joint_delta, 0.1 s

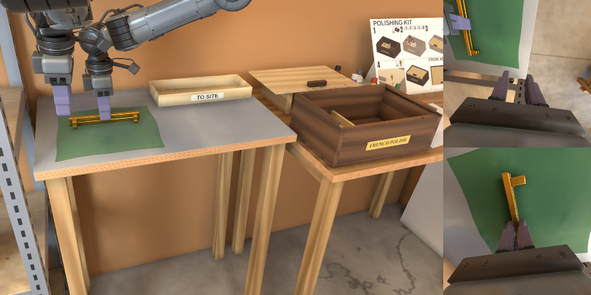R joints 6 -8 -47 61 4 -71 -30, 320 70 886, 0 0 -100, -96 28 0, 11. L joints -47 9 -16 126 23 -70 64, 169 207 1005, 12 0 -99, -93 36 -11, 35. Torso joints 727. Base. Camera -614 392 1354, 67 -54 -51, -59 -80 6

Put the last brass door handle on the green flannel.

R499501500503500499500523 L500499501500499500500500 B500500500
